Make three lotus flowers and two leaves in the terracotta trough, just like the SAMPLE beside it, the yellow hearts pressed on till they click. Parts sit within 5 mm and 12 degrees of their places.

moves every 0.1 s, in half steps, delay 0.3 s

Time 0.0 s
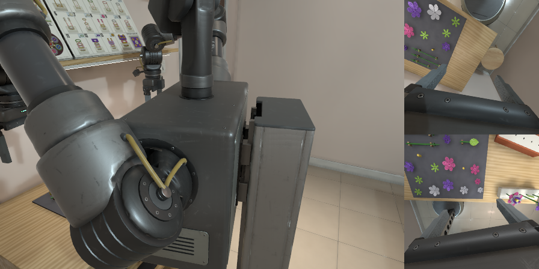C523 R447583517500600500524500597110e507497512 L377581406500600500477500403110e416490352

hold
B500500499
B499500495
B499500490
B498500485
B498500480
B497500475
R503500499 B497500470
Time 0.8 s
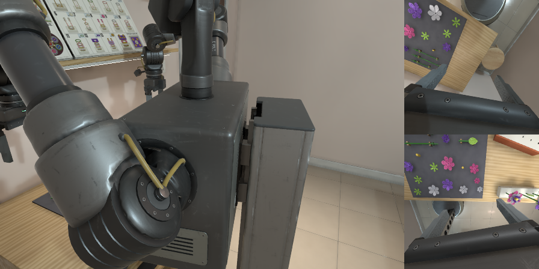C523 R449583517500600500525500597110e510497512 L378581407500600500475500403110e416490353

B496500466
L502500501 B495500461
R502500501 B495500457
B495500453
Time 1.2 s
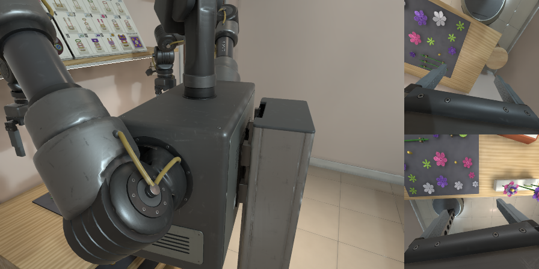C523 R461583521500600500532500595110e521497511 L382581416500600500468500405110e417490359

B494500449
B493500445
R503498499 B493500440
L503498499 B493500437
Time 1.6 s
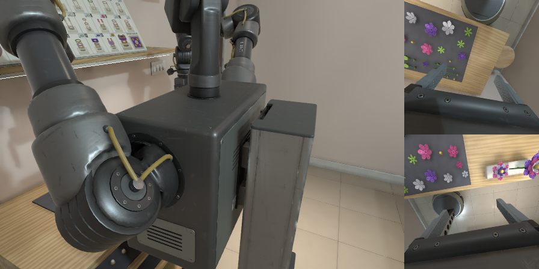C523 R483583524500600500543500590110e541497507 L392581431500600500457500410110e418490370

B492500434
B491501431
B491501427
B491501425
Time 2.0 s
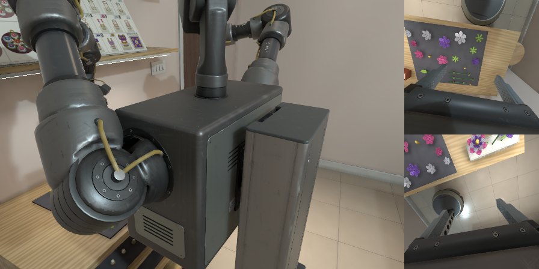C523 R513583525500600500559500581110e568497497 L407582449500600500442500419110e422490384

L502498500 B491501423
B491501420
B491501419
L500500498 B490501417
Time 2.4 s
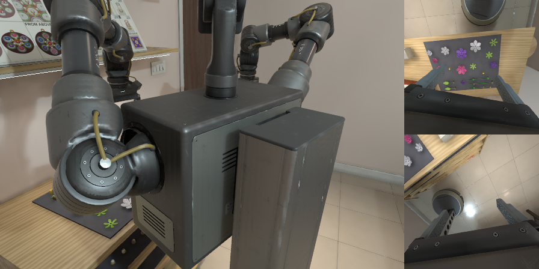C523 R550583518500600500574500567110e597497479 L430581466500600500426500433110e431490399

B490501415
B490501414
R501498497 B490501414
B489501414
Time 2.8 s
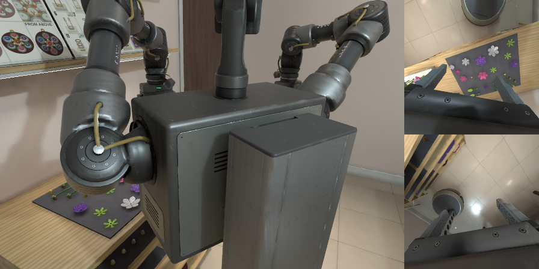C523 R588583501500600500588500547110e625497452 L460581480500600500412500453110e445490415

B489501412
B490501412
B490501412
R499500498 B490501414
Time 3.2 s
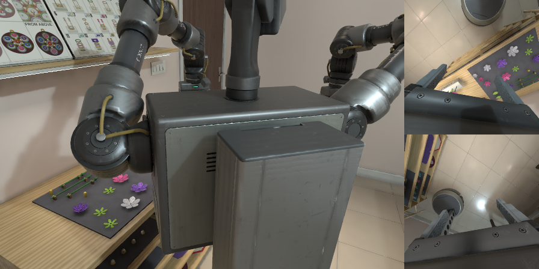C523 R624583473500600500597500522110e646497416 L494581486500600500403500478110e463490427

B490501414
B490501414
B490501415
B490501418
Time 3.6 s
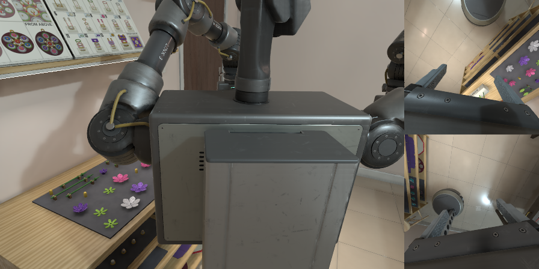C523 R651583437500600500600500496110e658497376 L529581483500600500400500504110e483490434

B491501420
B491501423
B491501425
B491501428
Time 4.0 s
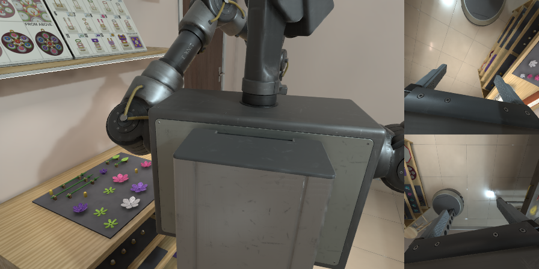C523 R669583390500600500595500468110e658498326 L565581470500600500405500532110e510490436

B492501430
B492501432
R499498502 B493501435
B493501440
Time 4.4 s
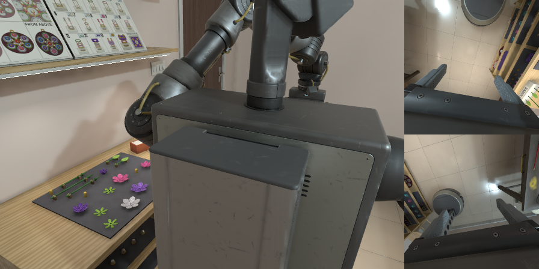C523 R673583356500600500587500450110e651498300 L587581455500600500413500550110e523490433

L498500502 B494501444
R498500502 B494501448
B494501451
B495501456
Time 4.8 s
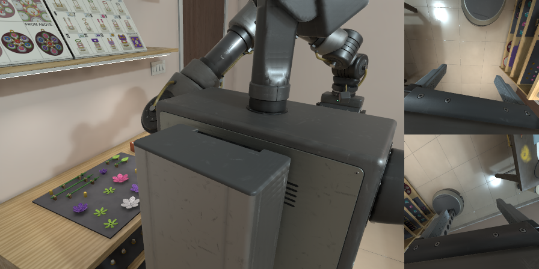C523 R670583322500600500575500434110e638497271 L605581435500600500425500566110e539490427

B496501460
B496501464
R500500504 L500500504 B496501468
L498500502 B497501474
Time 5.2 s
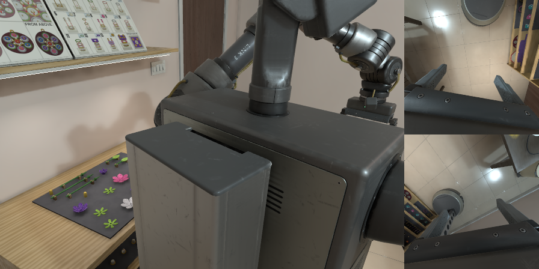C523 R664583298500600500565500424110e624497252 L616581419500600500435500576110e549490420

L498500502 B498501478
B498501483
R501500504 L499500504 B499501488
L498500502 B499501493
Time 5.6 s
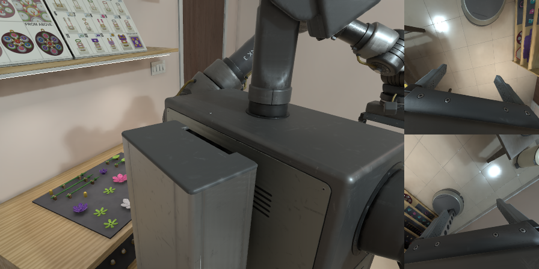C523 R658583282500600500557500418110e614497240 L622581408500600500443500582110e555490415

B501501497
B505501503
B511501509
B517501513
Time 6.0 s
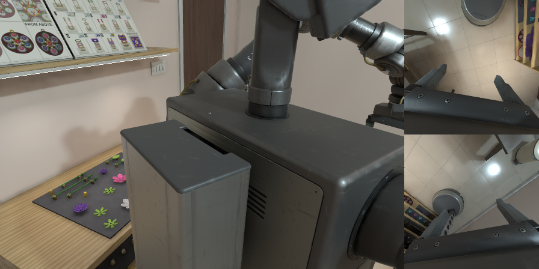C523 R655583277500600500554500416110e610497236 L624581403500600500446500584110e558490413

R505500505 B524501516
B531501520
R502500504 B538501524
B543501529
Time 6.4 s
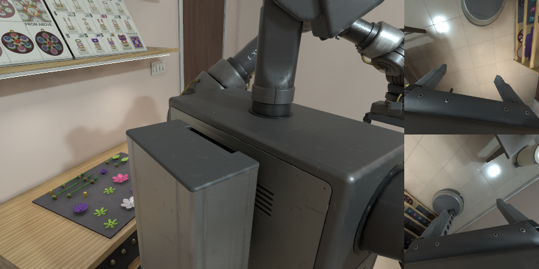C523 R660583284500600500557500418110e617497242 L624581409500600500443500582110e558490417

B548501534
L500502506 B553502540
B558502545
R500500506 B562502548
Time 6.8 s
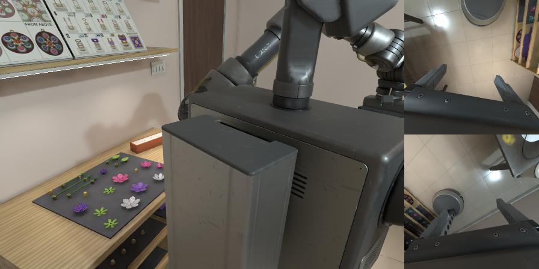C523 R678583307500600500564500423110e638497262 L630581429500600500436500577110e564490430

B565502551
B567503555
L498500502 B570503558
B572503559
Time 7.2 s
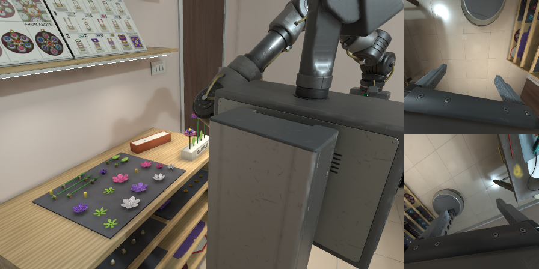C523 R700583346500600500574500433110e667497295 L636581460500600500426500567110e570490452

R497498503 B573503560
R499498504 B572503561
B573504563
B571504562
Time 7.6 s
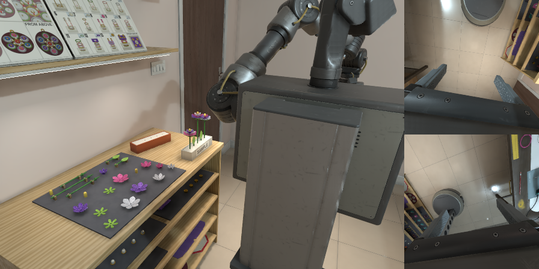C523 R720583398500600500585500447110e696497342 L637581499500600500415500553110e573490480

B569504559
B567503556
B564503554
B561503552
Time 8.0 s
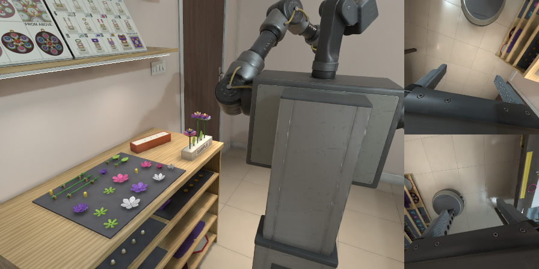C523 R730583456500600500593500463110e717497396 L630582539500600500407500536110e570490508

B557503549
B553503544
B548502540
B542502534
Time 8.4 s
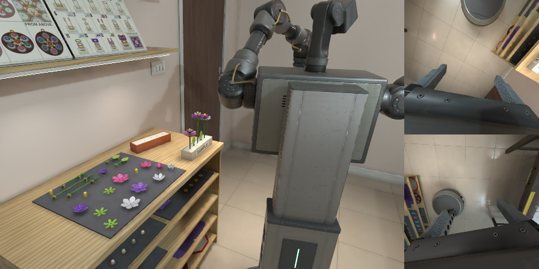C523 R730583508500600500598500479110e727497447 L617582574500600500402500520110e564490533

B536502530
B530501524
R500498494 L501498496 B523501517
R501498493 B517501512
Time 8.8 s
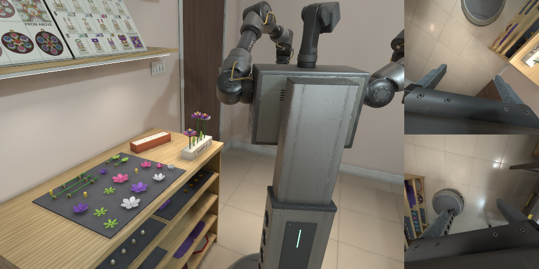C523 R724583547500600500600500492110e729497486 L604582598500600500400500508110e556490551

B510501508
hold
hold
hold
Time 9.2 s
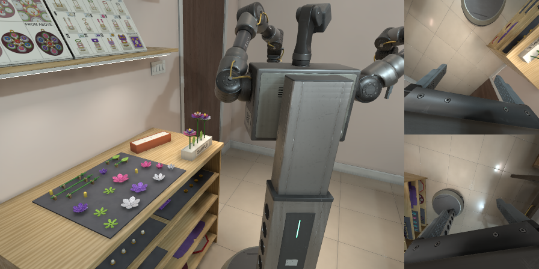C523 R719583566500600500600500498110e728497505 L596582610500600500400500502110e552490560

hold
hold
hold
hold
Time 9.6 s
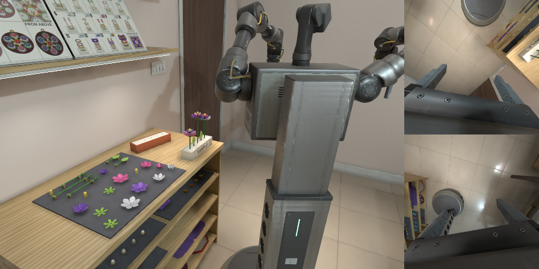C523 R720583566500600500600500498110e728497506 L597581610500600500400500502110e552490560

hold
B500500500
R500502500 L500504500
R499512501e500514500 L499514501e500512500
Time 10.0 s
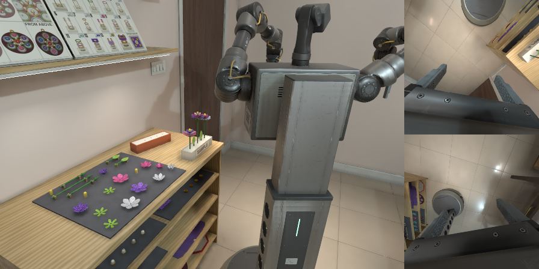C523 R719583567500600500600500499110e728497507 L596582610500600500400500501110e551490560

R499526501e500528500 L499526501e500526500
R500540500e500540500 L500538500e500540500
R500548500e501546501 L501548499e500544503
R500552500e504548502 L499552499e500548503
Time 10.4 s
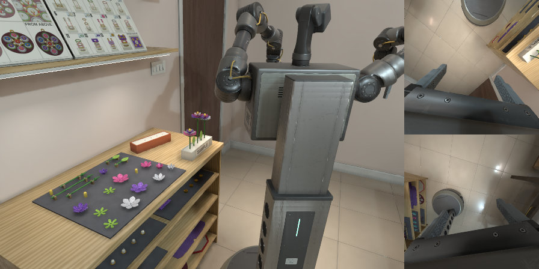C523 R719584567500600500600500499110e728498507 L596583610500600500400500501110e552491560

R500550500e503548500 L499550499e500546503
R499546499e500544500 L499546501e500546500
R499544499e499544499 L500544500e500544500
R499542499e500544500 L500542500e501544499
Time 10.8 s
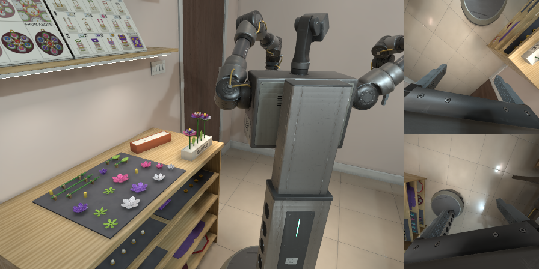C523 R719593567500600500600500499110e728507507 L596592610500600500400500501110e552499561

R500542500e500544500 L500542500e500544500
R500542500e500544500 L500542500e500544500
R500542500e500542500 L500542500e500544500
R500542500e499542499 L499542499e499542499
